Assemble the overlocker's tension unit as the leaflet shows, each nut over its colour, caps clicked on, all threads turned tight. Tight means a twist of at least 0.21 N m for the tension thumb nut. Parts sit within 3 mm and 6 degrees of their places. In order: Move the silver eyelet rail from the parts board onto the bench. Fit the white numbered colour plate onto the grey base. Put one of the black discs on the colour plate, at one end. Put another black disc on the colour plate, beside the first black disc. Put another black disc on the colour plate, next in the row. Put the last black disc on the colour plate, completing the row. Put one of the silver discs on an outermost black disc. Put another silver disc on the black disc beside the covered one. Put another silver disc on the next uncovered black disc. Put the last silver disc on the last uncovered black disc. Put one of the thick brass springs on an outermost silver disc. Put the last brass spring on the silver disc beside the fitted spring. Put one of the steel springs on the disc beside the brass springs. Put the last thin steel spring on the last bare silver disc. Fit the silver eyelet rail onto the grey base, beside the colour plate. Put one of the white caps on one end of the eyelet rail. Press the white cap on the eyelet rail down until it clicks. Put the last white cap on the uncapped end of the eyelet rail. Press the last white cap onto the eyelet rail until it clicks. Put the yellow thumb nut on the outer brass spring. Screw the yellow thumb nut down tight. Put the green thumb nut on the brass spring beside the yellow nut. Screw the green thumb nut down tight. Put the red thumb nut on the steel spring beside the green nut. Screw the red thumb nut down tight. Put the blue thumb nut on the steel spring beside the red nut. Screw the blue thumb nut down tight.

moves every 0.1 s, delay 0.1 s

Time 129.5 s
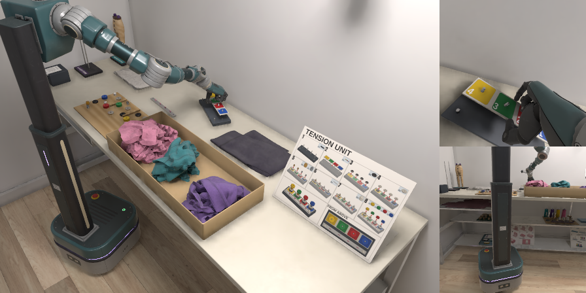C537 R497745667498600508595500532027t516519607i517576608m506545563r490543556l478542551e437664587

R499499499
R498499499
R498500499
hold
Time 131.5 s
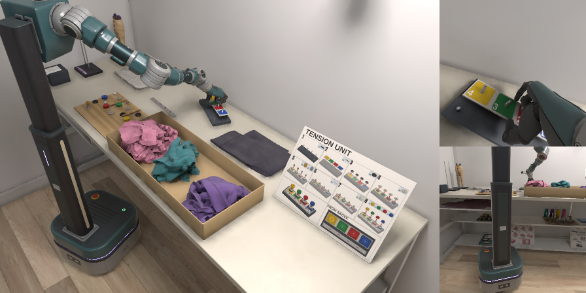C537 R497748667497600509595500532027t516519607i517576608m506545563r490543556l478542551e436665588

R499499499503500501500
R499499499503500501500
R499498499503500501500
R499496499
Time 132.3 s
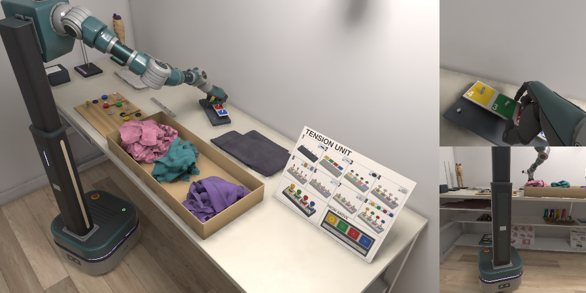C537 R496747667495599515595500532027t516519607i517576608m506545563r490543556l478542551e436664586

hold
R499499499
R499499499502500500500
hold
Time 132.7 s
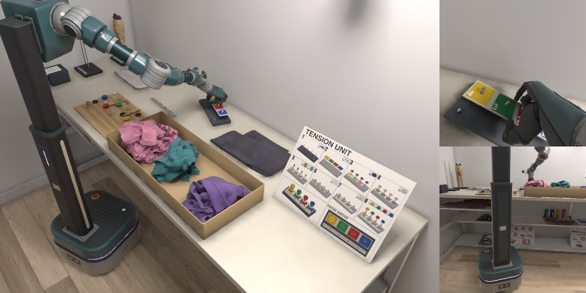C537 R497747667495599515595500532027t516519607i517576608m506545563r490543556l478542551e436664586

R499499499502500501500
R499499499502500501500
R498499499
hold
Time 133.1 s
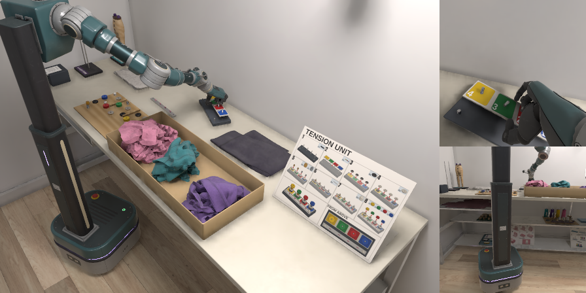C537 R497747667494598518595500532027t516519607i517576608m506545563r490543556l478542551e436664585

hold
Rt501508498i501491497
Rt500504499i500496499
Rt500499500i500501500
R498498499t499499500
Rt500498501i500502500
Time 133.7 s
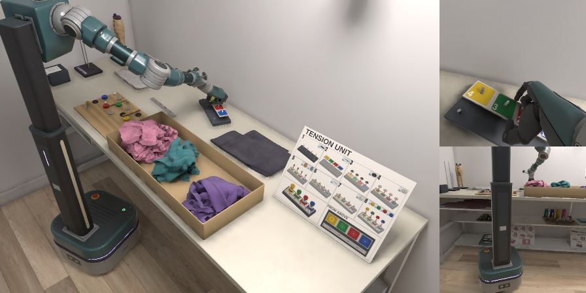C537 R496747667494598518595500532028t516518607i517576608m506545563r490543556l478542551e436664585

Rt500497501i500503500m500499503r500499502l500499501
Ri499502500m500499506r500496504l501497503
Rr500499505l501498505
Rm500500506r500499503l501499503
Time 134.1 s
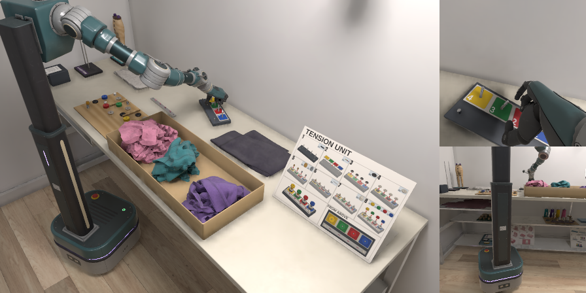C537 R496747667494598518595500532031t516516608i516579608m506544568r490540559l478539554e436664585

Rm500500505r500501505l500500502
Rm500499505l500500502
hold
R499499500r500500503l501500502
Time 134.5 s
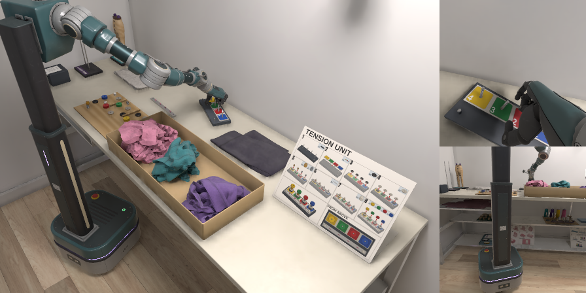C537 R496746667494598518595500532031t516516608i516579608m506543573r490541564l478539557e436664585

R499495500l501500502
R498490500r500499503
R498485499r500499501l500500501
R498485499l500500501
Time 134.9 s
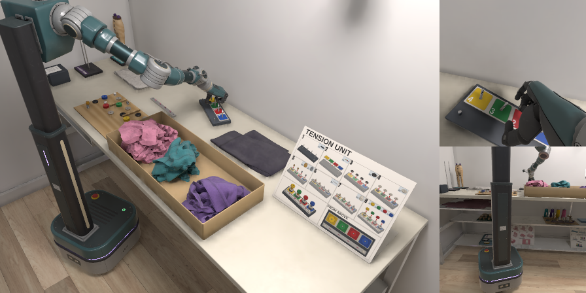C537 R496743667494598518595500532031t516516608i516579608m506543574r490540567l479539559e437662583

R499489499
R498495500500499500500
hold
hold
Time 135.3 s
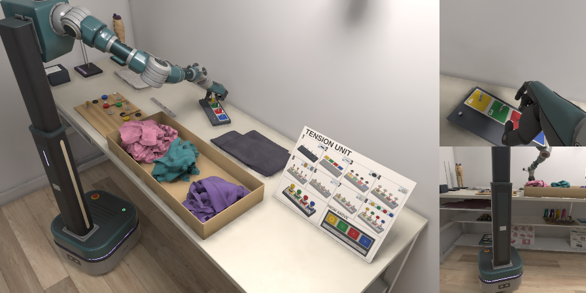C537 R496741667494598518594500533031t516516608i516579608m506543574r490540567l479539559e437661582

R495491499t500500499i500499499
R488484498t500504498i500495499
R475483497499498499500
R461489497498496499500t501504499i501496500
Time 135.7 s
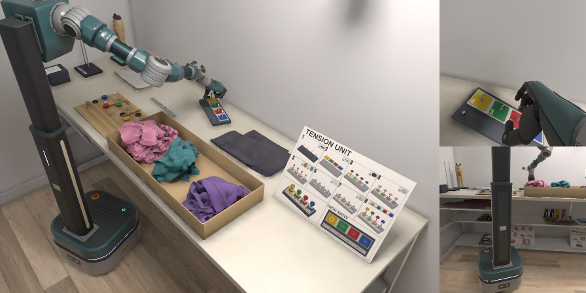C537 R492736666494598517594500534026t516518606i516575607m506543574r490540567l479539559e438658578

R450493496498495499500t500502500r500500499
R445497495498494500500i500499500
R443499495498494500500i500498500
R443500495497494499500t500504499i500495498m500500498r500500498l500500498
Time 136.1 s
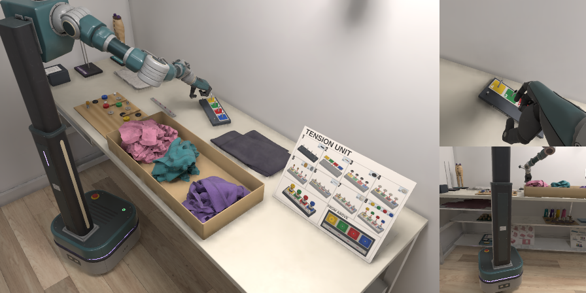C537 R471735664494599514591499541023t516520606i517573607m506543574r490540566l479539559e437655571

R443500495497494499500t501500500i500499500m500500501r500500501l501500500e498496491
R443500495498494499500i500502500m500500501r500500501l500500501
R443499495498494500500r500500501l500500501
R443500495497494500500
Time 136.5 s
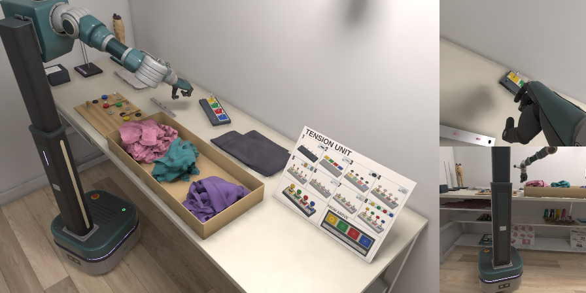C537 R448735662495599511588499548022t517521606i517573607m506543574r490540566l479539560e435655568

R443501495497494499500
R443503495498494499500
R443505495498494499500
R443507494498494499500
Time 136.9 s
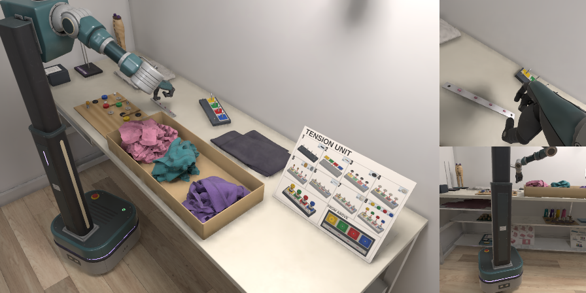C537 R425736660496600507583500555023t517521606i517573607m506543574r490540566l478539559e430662566

R444508495498494499500e483524502
R444509495498494499500e481525503
R444509496497494498500e478528504
R444509495497494498500
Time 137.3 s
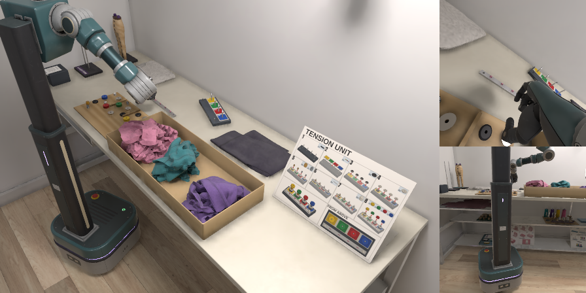C537 R403739658498600503578500562023t517521606i517573607m506543574r490540566l478539559e422673568

R444510495498494499500
R446512495498495499500
R454517495498495499500
R464521497499496499500
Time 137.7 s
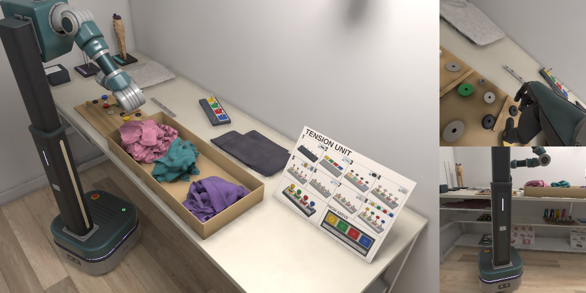C537 R382744656499600500573500568023t517521606i517573607m506543574r490540566l478539559e409685569

R479521498e488509503
R491517499
R498510500
hold
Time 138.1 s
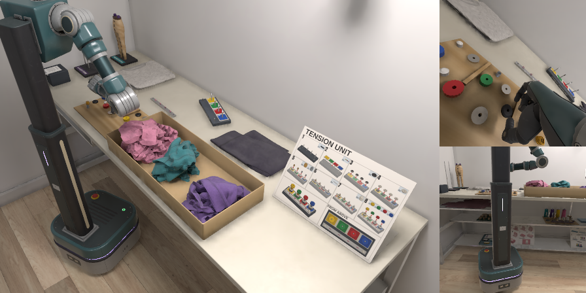C537 R376751655500600500572500569023t517521606i517573607m506543574r490540566l478539559e405687570

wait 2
R499500501
R499502502
R499504502
R499505501
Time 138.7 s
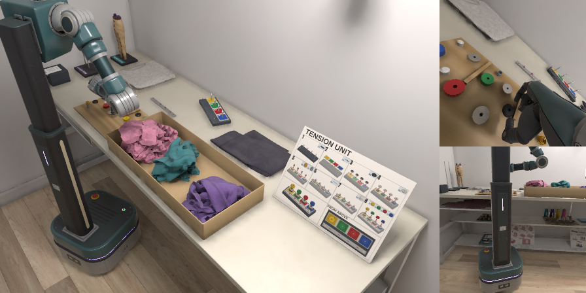C537 R376752656500600500572500569023t517521606i517573607m506543574r490540566l478539559e405688570

R499505501
R499505500
R500506500
R499506500
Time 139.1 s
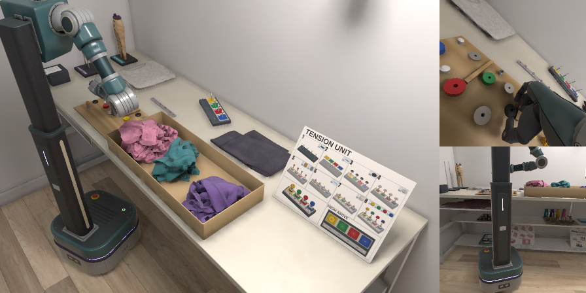C537 R376754656500600500572500569023t517521606i517573607m506543574r490540566l478539559e405688571

R499506500
R499505500
R499506500
R499506500
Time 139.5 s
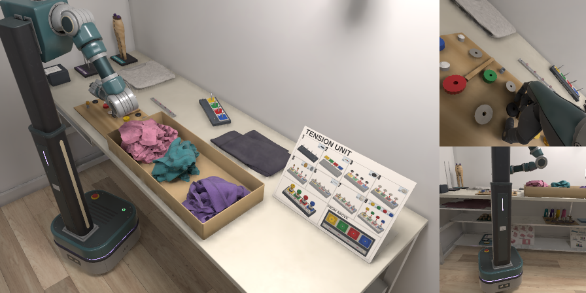C537 R376756656500600500572500569023t517521606i517573607m506543574r490540566l478539559e404689571

R499504500
R499499500i500500501
Ri500500502
hold
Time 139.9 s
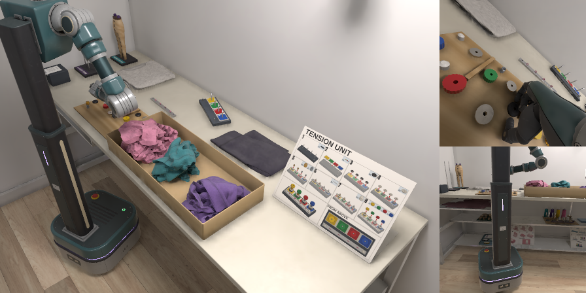C537 R376757656500600500572500569023t517520606i517573607m506543574r490540566l478539559e404689571

hold
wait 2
R499501500t500505500i500495500
Rt500503499i500497499m500500499
Rt500506499i501494498m500500497r500500497l501501498
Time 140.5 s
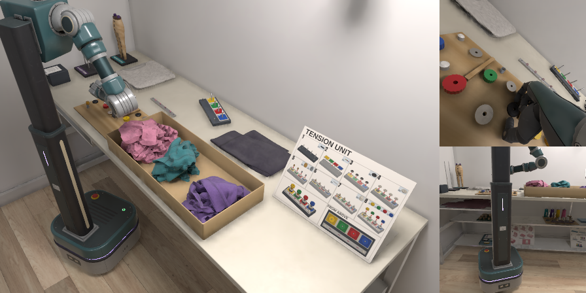C537 R376757656500600500572500569018t517523606i517570607m506543574r490540566l478539559e404689571

R499501500t500508498i501492497
Rt500508498m500500497r500500497l501500497
Rt501508498i501493498m500500497r500500497l500500498
Rm500500497r500500497l500500498
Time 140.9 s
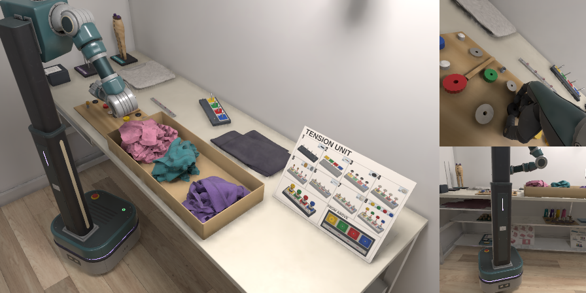C537 R376757656500600500572500569015t517526606i517568606m506543570r490540563l479540556e404689571

Rt501508498i501492498m500500497r500500497l500500498
Rt501509497m500500497r500500497l501501498
Ri502491497m500500497l501501498
Rm500500497r500501497l500501498
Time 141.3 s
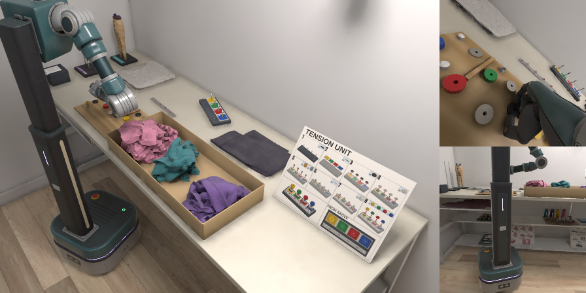C537 R376757656500600500572500569014t517526606i517568607m506543566r490540559l479540554e404689571

hold
Ri501491497m500501498l500500498
R499496500
R499486500m500501498r499501499l500501499
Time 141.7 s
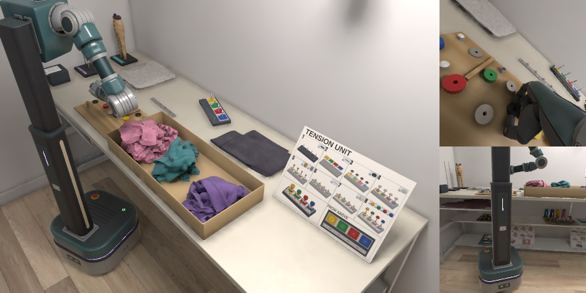C537 R376756656500600500572500569015t517526606i518567607m506544564r490541557l479541552e404689570

R504476502t501507497i501493497l500501499
R513469504t500504498i500496498r500501499
R526470507i500497499r500502499
R538475511m500500501e530481503
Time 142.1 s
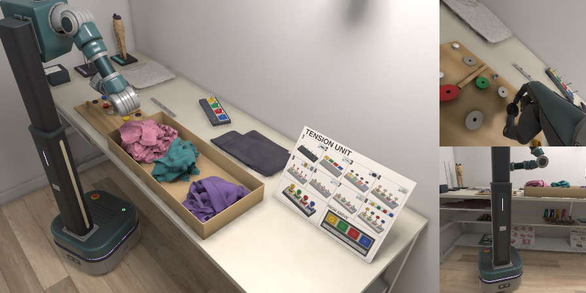C537 R382745657500600500572500569015t517526606i517568607m506545562r490542556l478542551e409685570

R547482513t500503499r500501500e534477505
R551486515l500500501
R552489514
R553490514t500504499i501495498
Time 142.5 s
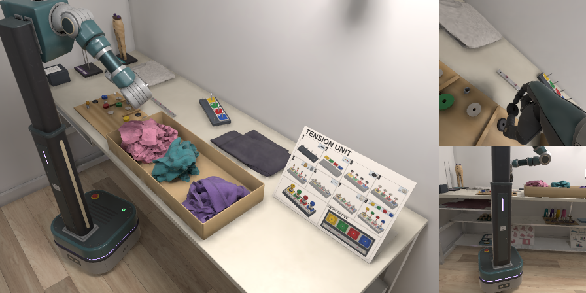C537 R402739662500600500572500569015t517526606i517568608m506545563r490543556l478542551e421676571

R553490514
R553490514
R552492514
R553494514
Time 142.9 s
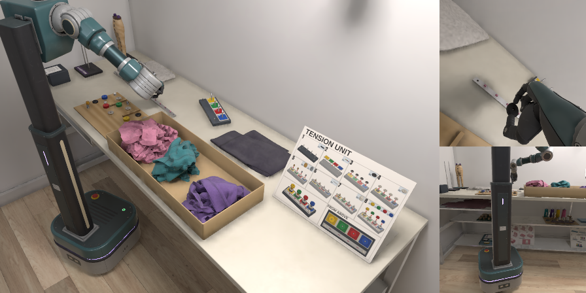C537 R424736668500600500572500569015t517526607i517567607m506545563r490543556l478542552e430667573

R553496514e515483508
R553497514t501506498i501495498e513485510
R553498514i501494498
R553499514t501508497i501493497l501500499
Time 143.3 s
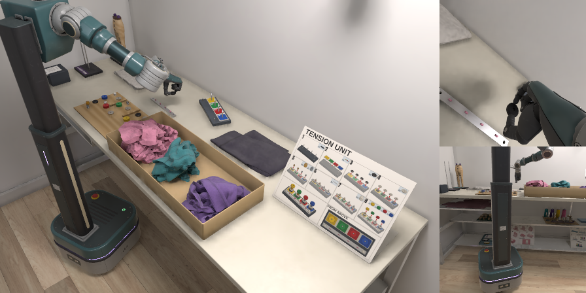C537 R447735674499600500572501569015t517526607i518567607m506545563r490543556l478542552e435662577

R553499513i501492497m500500499
R553499514t500510497i501491497
R553499514i501490496
R552500514
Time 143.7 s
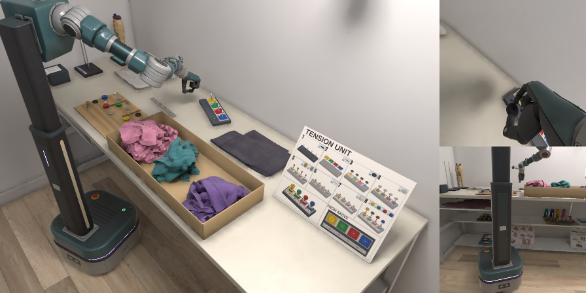C537 R469735680499600500572501569015t517526607i517567608m506545563r490543556l479542551e438661584

R549501512t501510496
R544502511
R533504508
R520507505
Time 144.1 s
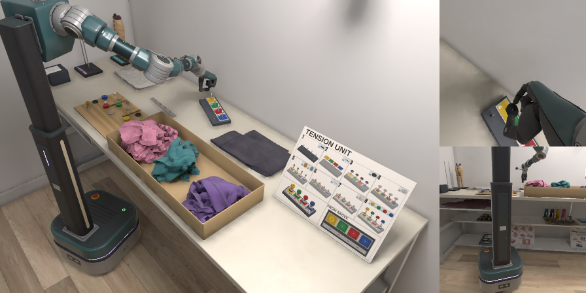C537 R488736685499600500572501569015t517526607i517567608m506545563r490543556l479542551e439662594

R508508502
Rt501509496i502492496
Rt501506498i501495498
Rt501505498i501496498
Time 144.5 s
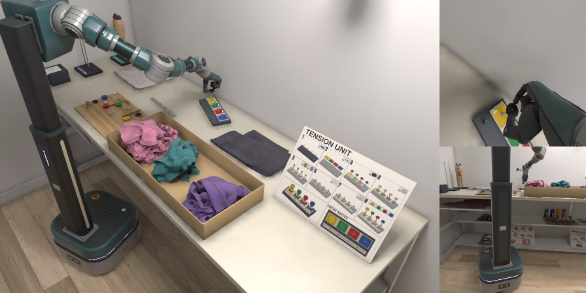C537 R490738686500600500572500569015t517526607i518567608m506545563r490543556l479542551e438664597

R499499499t500505498m500500501
R499500499l500500501
R499501499
R499502499
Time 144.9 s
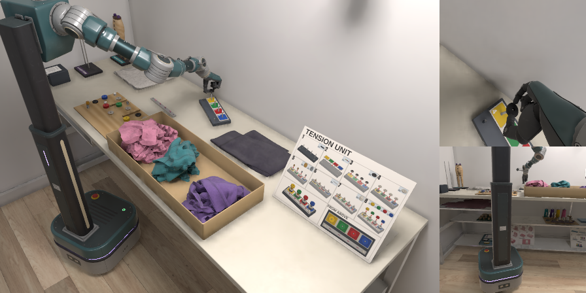C537 R490739686500600500572500569015t517526607i518567608m506545563r490543556l478542551e438664597

R499503499
R499503500
R498503500
R498503500
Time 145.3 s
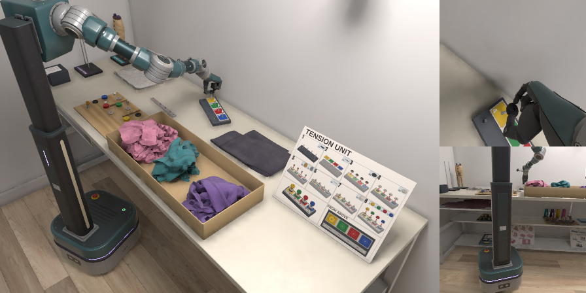C537 R491740686500600500572500569015t517526607i518567608m506545563r490543556l478542551e438664598

R498504499
R498505499
R498506499
R499505499
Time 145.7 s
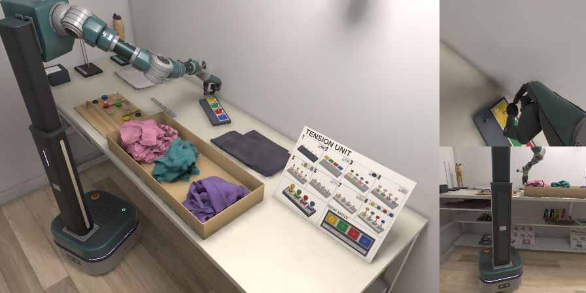C537 R490742686500600500572500569015t517526607i518567607m506545563r490543556l478542551e437665598

R499505500
R499505500
R498505499
R498503499
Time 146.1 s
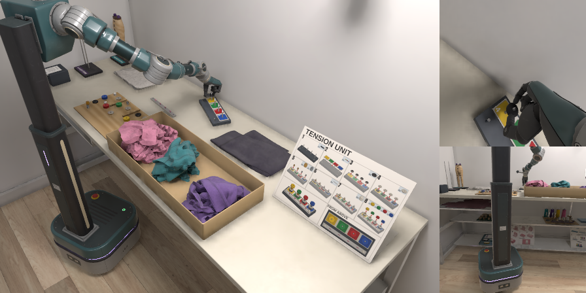C537 R491745686500600500572500569015t517526607i518567607m506545563r490543556l478542551e436666599

hold
hold
hold
R499506499
R499512499
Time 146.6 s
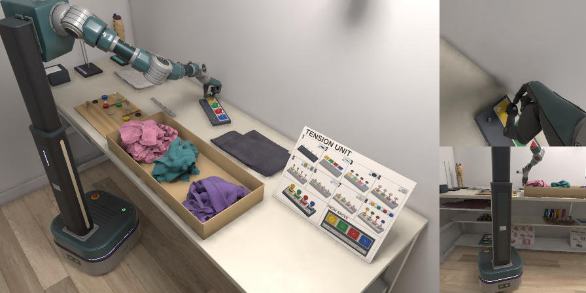C537 R491746686500600500572500569015t517526607i518567607m506545563r490543556l478542551e436667600

R498515499
R498513499t500504499i500496499
R498508499t500501500i500499500
Rt500499500i500501500
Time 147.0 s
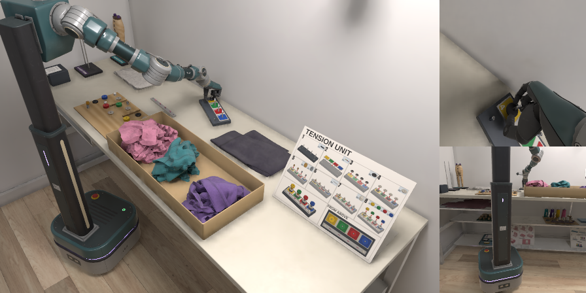C537 R491752686500600500572500569015t517526607i517567607m506545563r490543556l478542551e434669602

Rt500499500i500502500
Rt500497500i500503500
Rt500497500i500503500
hold
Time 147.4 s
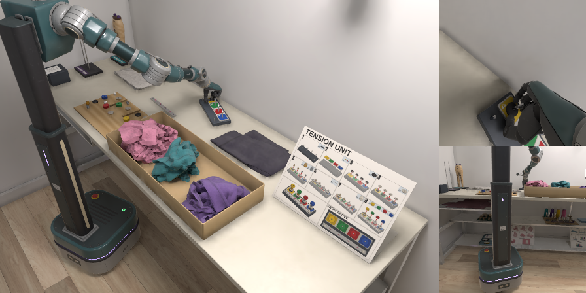C537 R491752685500600500572500569018t517524607i517570607m506545563r490543556l478542551e434669602

Rt500498500m500499504r500498503l500498502
Rm500500506r500497504l500499503
Rm500500506r500498506l500499504
Ri499500501m500500506
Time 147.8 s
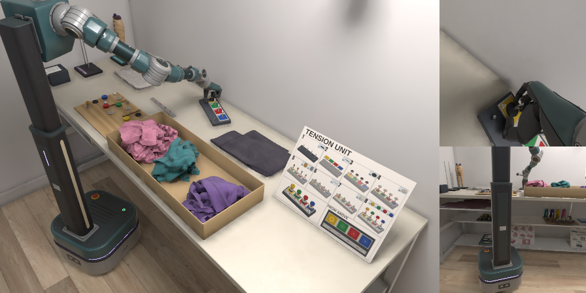C537 R491752685500600500572500569021t517522607i517571607m506544568r490541559l478540554e434669602

R499498500m500499505
R499496500t499499499i499502500r500500502l500500502
R498488500t499499500r500500502
R497479500m500500501r500500502
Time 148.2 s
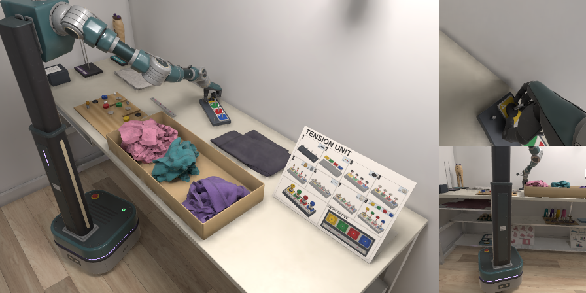C537 R491751686500600500572500569021t517522606i517572608m506543574r490540563l478540557e435669602

R494470499500499500500r500500502l501500501
R488466500500498500500r500500502
R475469500500495500500
R462478500500492500500l500499501
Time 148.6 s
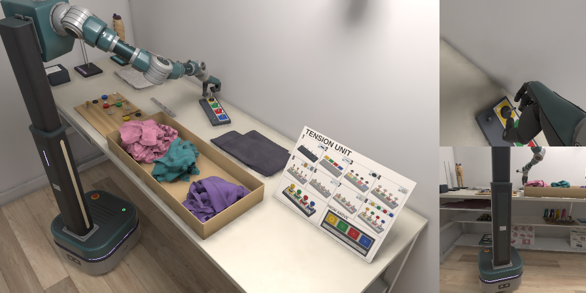C537 R488739686500600500571500571022t516521607i516573607m506543574r490540566l479540558e438664594

R450488500500489500500
R444495501500488501500
R441499501499488501500l500500501
R442499501500488500500e499498489
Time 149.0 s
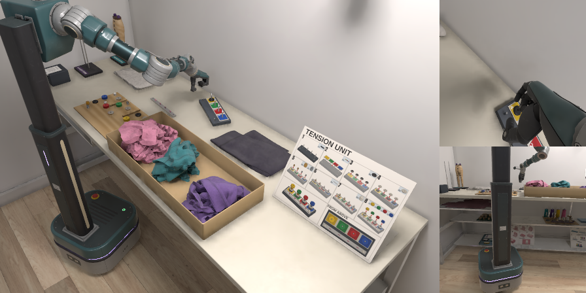C537 R468735686500600500559500580023t516521607i516573607m506543574r490540566l478539559e437663587

R442500500500488500500
R442500500500488501500
R441500500500488501500
R441499501500488500500
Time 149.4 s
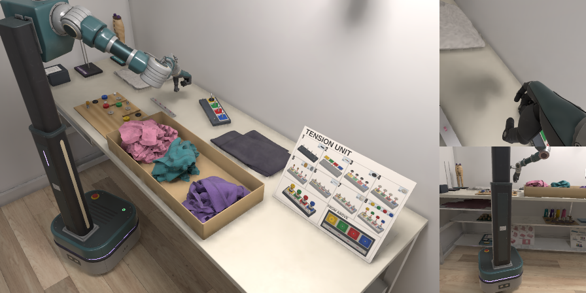C537 R444735686500600500545500589023t516521607i516573607m506543574r490540566l478539560e436664584

R441500500500488500500
R442500501500488501500
R442500501499488501500
R442500501500488500500
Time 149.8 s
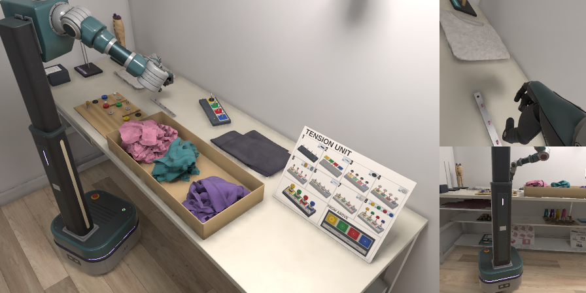C537 R421735686500600500529500596023t516521607i516573607m506543574r490540566l478539560e433669584

R442500501500488500500
R442502500500488500500e490515509
R442503501500488500500
R442505501500488500500
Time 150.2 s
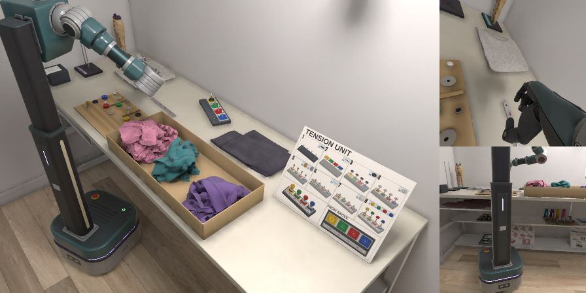C537 R398735687501600500513500599023t516521607i516573607m506543574r490540566l478539560e428676588

R442506500500488501500
R443507500500488501500
R443508500500488500500
R442508501500488500500
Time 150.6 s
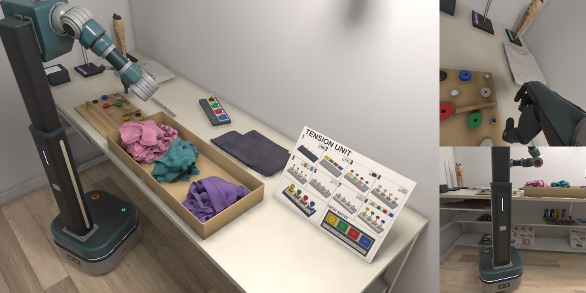C537 R374738687500600500496500600023t516521607i516573607m506543574r490540566l478539560e419685594

R442507501500488500500e479518519
R443507501500488500500
R444509501500488500500
R445511500500488500500
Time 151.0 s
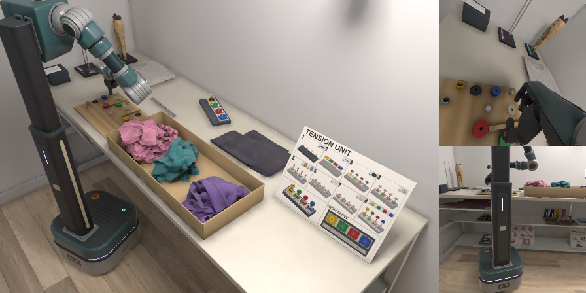C537 R351741688500600500479500598023t516521607i516573607m506543574r490540566l478539560e409693602

R453516499500490500500
R464520500500493500500
R479520499500496501500
R490516500
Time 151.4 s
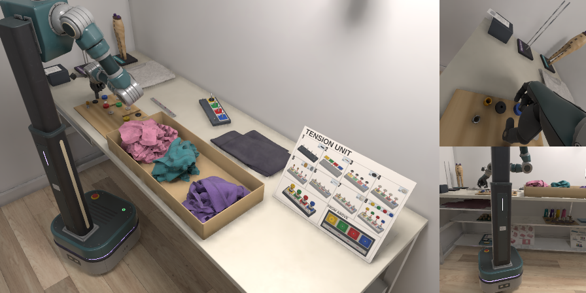C537 R334748688501600500466501594023t516521607i516573607m506543574r490540566l478539560e400697606

R497510500
hold
R499500499
hold
